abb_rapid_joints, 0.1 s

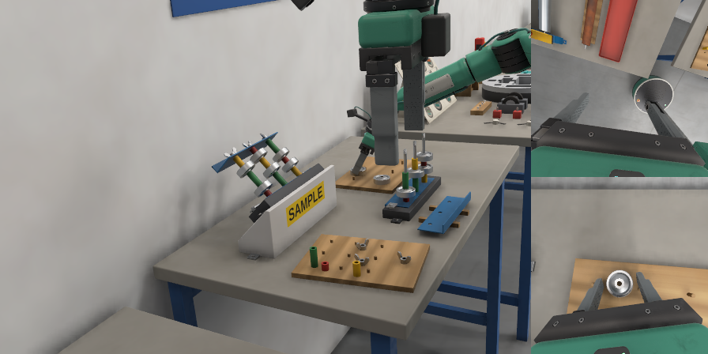R joints 78 48 -104 55 -82 38 -2, 783 -501 37, 46 7 -88, 14 -99 0, 61. L joints 24 111 -6 103 113 -104 10, 393 579 453, 0 0 -100, 0 -100 0, 110. Torso joints 723. Base. Camera 264 1134 611, 43 -84 -32, -90 -43 -10
T_ROB_R: MoveAbsJ [78.0,48.4,-104.2,55.5,-81.8,38.5,-2.3], vmax, fine, tool0;
T_ROB_R: g_MoveTo 61.0;
T_ROB_L: MoveAbsJ [23.6,110.6,-5.5,102.9,113.3,-103.6,10.4], vmax, fine, tool0;
T_ROB_L: g_MoveTo 110.0;
Set_torso [722.8];
Set_base [0.0,0.0,0.0];

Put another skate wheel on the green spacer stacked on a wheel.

T_ROB_R: MoveAbsJ [77.1,47.8,-104.3,54.5,-81.4,37.5,-2.8], vmax, fine, tool0;
T_ROB_L: MoveAbsJ [23.9,110.5,-5.9,103.0,113.2,-103.5,10.4], vmax, fine, tool0;
Set_torso [724.0];
Set_base [0.2,0.0,0.0];
